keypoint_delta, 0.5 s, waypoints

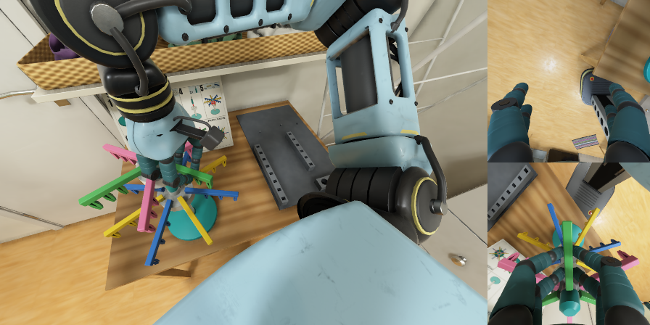R -112 249 164, -2 100 0, -36 -1 -93, 5, tips 18 -11 130, 19 10 130, -19 11 130, -19 -11 130. L -483 335 -68, 0 100 0, 79 0 62, 112, tips 19 66 131, 19 -66 131, -19 -66 131, -19 66 131. Base. Head -38 54. Camera 572, 0 81 59, 100 0 0

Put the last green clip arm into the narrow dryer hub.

R500512501498500494502501504t500521489i500467478m501468478r501533478 L500500500500500500500500500 B500500500
